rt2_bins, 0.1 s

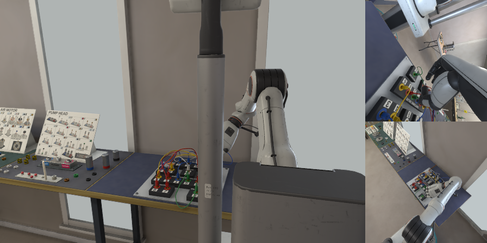R 523 256 994, 4 58 -82, -100 7 0, 11, tips 24 43 155, 25 90 157, 9 61 105, -14 58 94, -30 56 85. Base. Camera -566 71 1477, 93 26 -26, 27 -96 -2

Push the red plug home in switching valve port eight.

0 125 114 138 127 128 124 234 128 128 128 128 128 128 128 128 128 128 128 128 128 128 128 128 128 128
